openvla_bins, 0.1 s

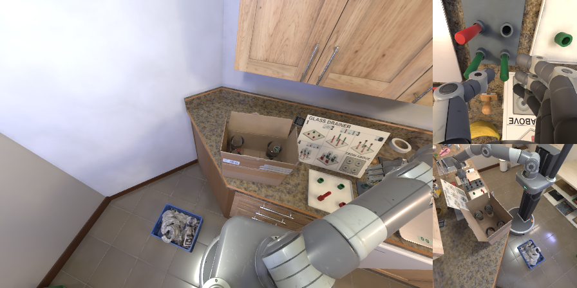R 866 193 880, 3 51 86, -95 -26 19, 34, tips 0 -29 176, 30 27 178, 0 28 178, -30 27 178. Base. Camera 1849, 0 -59 -81

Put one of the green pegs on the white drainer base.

129 128 128 128 128 128 57 128 128 128 128 128 128 128 128 128 128 128 128 128 128 128
